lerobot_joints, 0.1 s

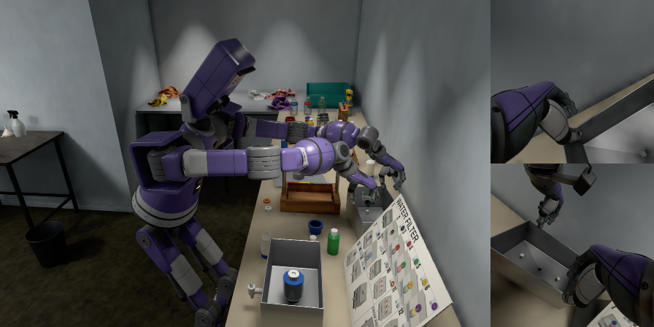R joints 124 -1 -107 64 75 -53 55, 625 127 163, 0 -1 -100, 94 34 0, 28, tips 15 25 124, 23 68 125, 6 69 125, -10 40 66. L joints 98 35 -59 57 45 -69 39, 711 317 143, 0 0 -100, -94 -34 0, 28, tips 15 -25 124, 23 -68 125, 6 -69 126, -10 -40 66. Torso joints 432. Base. Camera 689 -962 818, -38 82 -43, 92 40 -4
{"right_j1.pos": 123.6, "right_j2.pos": -1.1, "right_j3.pos": -107.3, "right_j4.pos": 63.8, "right_j5.pos": 74.6, "right_j6.pos": -53.3, "right_j7.pos": 55.1, "right_grip.pos": 29, "right_thumb_x.pos": 15.3, "right_thumb_y.pos": 25.2, "right_thumb_z.pos": 123.9, "right_index_x.pos": 23.4, "right_index_y.pos": 68.1, "right_index_z.pos": 125.3, "right_middle_x.pos": 6.0, "right_middle_y.pos": 68.5, "right_middle_z.pos": 125.4, "right_ring_x.pos": -9.9, "right_ring_y.pos": 40.3, "right_ring_z.pos": 66.0, "left_j1.pos": 98.1, "left_j2.pos": 35.0, "left_j3.pos": -59.5, "left_j4.pos": 57.0, "left_j5.pos": 44.6, "left_j6.pos": -68.6, "left_j7.pos": 38.6, "left_grip.pos": 29, "left_thumb_x.pos": 15.1, "left_thumb_y.pos": -25.0, "left_thumb_z.pos": 123.8, "left_index_x.pos": 23.3, "left_index_y.pos": -67.9, "left_index_z.pos": 125.2, "left_middle_x.pos": 6.1, "left_middle_y.pos": -68.5, "left_middle_z.pos": 125.6, "left_ring_x.pos": -10.0, "left_ring_y.pos": -40.4, "left_ring_z.pos": 66.1, "t1.pos": 432.5, "forward.pos": 0.0, "left.pos": 0.0, "turn_left.pos": 0.0}

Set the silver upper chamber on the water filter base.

{"right_j1.pos": 121.9, "right_j2.pos": -0.8, "right_j3.pos": -108.0, "right_j4.pos": 64.0, "right_j5.pos": 72.3, "right_j6.pos": -51.7, "right_j7.pos": 56.9, "right_grip.pos": 29, "right_thumb_x.pos": 15.4, "right_thumb_y.pos": 25.1, "right_thumb_z.pos": 123.9, "right_index_x.pos": 23.9, "right_index_y.pos": 68.3, "right_index_z.pos": 124.9, "right_middle_x.pos": 5.8, "right_middle_y.pos": 68.4, "right_middle_z.pos": 124.8, "right_ring_x.pos": -10.0, "right_ring_y.pos": 39.7, "right_ring_z.pos": 66.3, "left_j1.pos": 98.1, "left_j2.pos": 35.1, "left_j3.pos": -59.5, "left_j4.pos": 57.2, "left_j5.pos": 44.7, "left_j6.pos": -68.7, "left_j7.pos": 38.7, "left_grip.pos": 30, "left_thumb_x.pos": 15.2, "left_thumb_y.pos": -24.8, "left_thumb_z.pos": 123.9, "left_index_x.pos": 23.3, "left_index_y.pos": -67.9, "left_index_z.pos": 125.2, "left_middle_x.pos": 6.1, "left_middle_y.pos": -68.8, "left_middle_z.pos": 124.8, "left_ring_x.pos": -10.0, "left_ring_y.pos": -40.4, "left_ring_z.pos": 66.2, "t1.pos": 432.4, "forward.pos": -0.1, "left.pos": 0.0, "turn_left.pos": 0.0}
